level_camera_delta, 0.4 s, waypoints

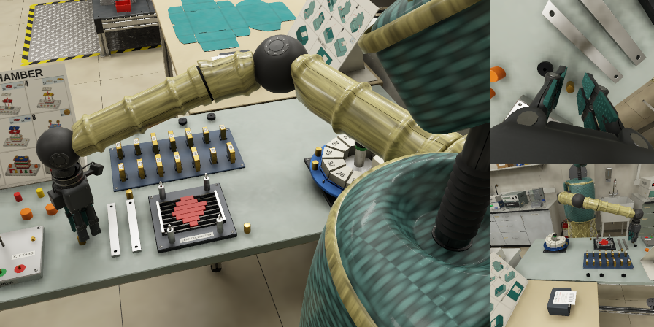R -386 854 799, 1 100 0, 63 -1 -78, 31. Base. Camera 899, -1 64 77, 100 1 0

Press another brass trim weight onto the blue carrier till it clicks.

R501518499500500500500 B500500500
